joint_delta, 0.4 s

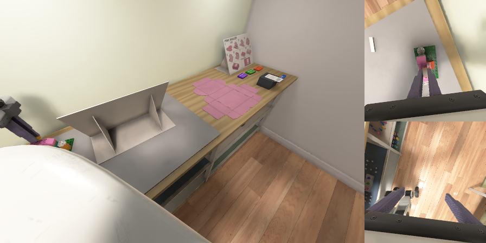R joints 115 79 -87 120 -71 111 -126, 330 -362 306, 0 0 -100, -17 -99 0, 128. L joints 73 118 -92 73 103 -76 -85, 112 750 128, 0 0 -100, 62 79 0, 15. Torso joints 394. Base. Head 30 46. Camera 140 40 564, 60 35 -72, 50 -87 0

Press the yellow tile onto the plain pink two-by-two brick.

L501500496500500504499485 B500500500 E499500
